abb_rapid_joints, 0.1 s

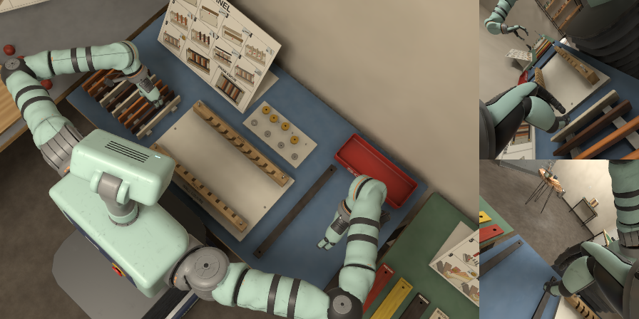R joints 91 89 -86 100 -120 149 -31, 363 -400 1048, 0 0 -100, -100 0 0, 35, tips 13 15 104, 18 63 105, 3 63 106. L joints 15 80 -16 122 129 -76 -32, 346 276 935, -1 -2 -100, -9 100 -2, 0, tips 13 -29 103, 14 -45 103, 5 -36 61. Torso joints 260. Base. Camera 5 -306 2305, 27 18 -95, 67 -74 5
T_ROB_R: MoveAbsJ [91.0,89.0,-86.5,99.7,-119.6,149.0,-30.6], vmax, fine, tool0;
T_ROB_R: g_MoveTo 35.0;
T_ROB_R: Set_thumb [12.7,15.5,104.4];
T_ROB_R: Set_index [17.5,62.7,104.8];
T_ROB_R: Set_middle [3.1,63.4,105.8];
T_ROB_L: MoveAbsJ [15.2,79.9,-15.6,121.7,129.2,-76.3,-32.0], vmax, fine, tool0;
T_ROB_L: g_MoveTo 0.0;
T_ROB_L: Set_thumb [13.3,-29.2,102.7];
T_ROB_L: Set_index [14.0,-45.5,102.8];
T_ROB_L: Set_middle [5.3,-36.3,61.3];
Set_torso [259.7];
Set_base [0.0,0.0,0.0];

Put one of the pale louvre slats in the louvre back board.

T_ROB_R: MoveAbsJ [91.0,89.1,-86.4,99.8,-119.5,149.0,-30.6], vmax, fine, tool0;
T_ROB_R: g_MoveTo 35.5;
T_ROB_R: Set_thumb [12.4,15.1,104.5];
T_ROB_R: Set_middle [3.1,63.5,105.7];
T_ROB_L: MoveAbsJ [15.3,74.0,-18.8,118.2,128.2,-78.0,-38.6], vmax, fine, tool0;
T_ROB_L: Set_thumb [13.4,-31.3,102.1];
T_ROB_L: Set_index [14.2,-46.8,103.2];
T_ROB_L: Set_middle [5.2,-36.2,61.1];
Set_base [0.1,0.0,0.0];
